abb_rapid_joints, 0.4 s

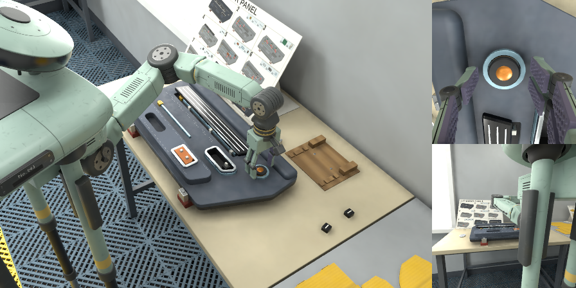R joints -9 104 85 102 75 92 15, 586 -340 906, 0 0 -100, -95 32 0, 62. Torso joints 619. Base. Camera -243 -817 1903, 57 45 -69, 62 -79 0
MoveAbsJ [-9.4,104.2,84.5,102.3,75.1,92.0,14.9], vmax, fine, tool0;
g_MoveTo 62.2;
Set_torso [619.2];
Set_base [0.0,0.0,0.0];

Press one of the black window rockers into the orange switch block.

MoveAbsJ [-6.0,106.2,83.2,98.1,73.0,94.0,14.3], vmax, fine, tool0;
g_MoveTo 36.1;
Set_base [0.1,-0.1,0.0];
